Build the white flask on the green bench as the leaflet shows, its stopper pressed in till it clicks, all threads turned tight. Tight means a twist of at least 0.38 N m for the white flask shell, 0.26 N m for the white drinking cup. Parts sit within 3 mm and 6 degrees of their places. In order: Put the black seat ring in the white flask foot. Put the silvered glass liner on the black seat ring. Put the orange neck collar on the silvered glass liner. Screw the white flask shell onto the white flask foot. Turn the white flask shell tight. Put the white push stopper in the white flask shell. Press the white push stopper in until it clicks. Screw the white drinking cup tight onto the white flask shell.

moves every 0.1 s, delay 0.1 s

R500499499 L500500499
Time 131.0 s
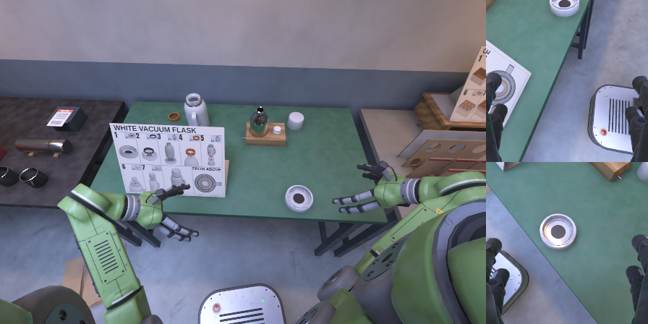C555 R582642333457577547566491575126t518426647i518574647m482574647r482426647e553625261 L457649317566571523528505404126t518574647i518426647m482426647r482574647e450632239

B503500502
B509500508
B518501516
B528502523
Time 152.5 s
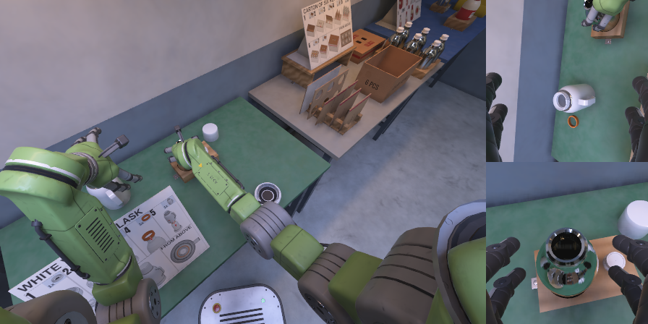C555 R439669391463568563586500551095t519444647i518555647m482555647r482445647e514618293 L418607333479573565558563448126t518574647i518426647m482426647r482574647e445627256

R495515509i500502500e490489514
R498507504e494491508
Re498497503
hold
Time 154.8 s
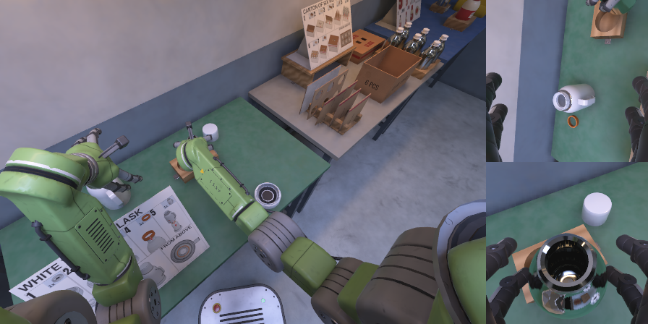C555 R455659388481568571597500525100t519442646i518558647m482547647r482453647e518619287 L418607333479573565558563448126t518574647i518426647m482426647r482574647e444627256

R540501484500519500500
R540500483500519500500
R541501483500519500500
R542501482500519499500
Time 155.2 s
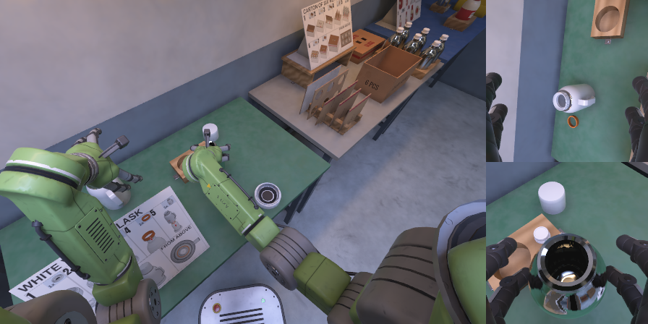C555 R472660381501568573600501498100t519442646i518558647m482547647r482453647e524622280 L418607333479573565558563448126t518574647i518426647m482426647r482574647e444627255

R542501482501519499500
R543501482501519499500
R545501482500519500500
R545500482500519500500
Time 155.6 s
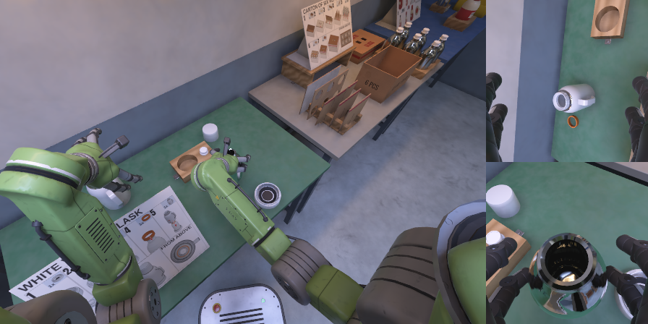C555 R491662373521568570596500471100t519442646i518558647m482547647r482453647e530624274 L418607333479573565558563448126t518574647i518426647m482426647r482574647e444627256

R545501481500519499500
R544501481500519499500
R543501482500519500500
R540501483500519500500
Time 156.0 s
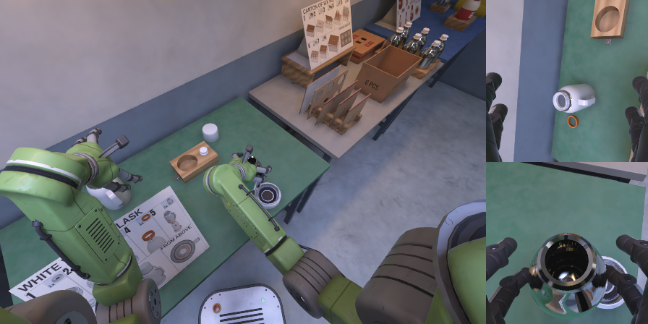C555 R511662365539568562585500447100t519442646i518558647m482547647r482453647e536625268 L418607333479573565558563448126t518574647i518426647m482426647r482574647e444627256

R536500484500517499500
R529500487500513499500
R521500491500510499500
R511499495500506500500
